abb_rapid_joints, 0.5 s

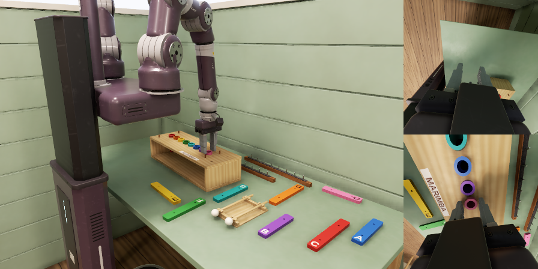R joints -19 15 79 75 0 9 -67, 326 -95 885, 1 0 -100, 100 -6 1, 37. L joints 72 17 30 123 -1 10 14, 141 445 1015, 0 0 -100, 100 -6 0, 37. Torso joints 840. Base. Camera -427 -946 1298, 62 73 -30, 76 -65 0
T_ROB_R: MoveAbsJ [-19.3,15.2,79.5,75.3,0.1,9.3,-67.2], vmax, fine, tool0;
T_ROB_R: g_MoveTo 37.2;
T_ROB_L: MoveAbsJ [72.4,16.7,30.0,123.0,-0.6,10.3,14.5], vmax, fine, tool0;
T_ROB_L: g_MoveTo 37.4;
Set_torso [840.3];
Set_base [0.0,0.0,0.0];

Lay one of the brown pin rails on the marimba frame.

T_ROB_R: MoveAbsJ [-14.7,18.1,70.9,70.3,0.4,20.2,-73.4], vmax, fine, tool0;
T_ROB_R: g_MoveTo 33.2;
T_ROB_L: MoveAbsJ [72.4,16.7,30.0,123.0,-0.6,10.3,14.6], vmax, fine, tool0;
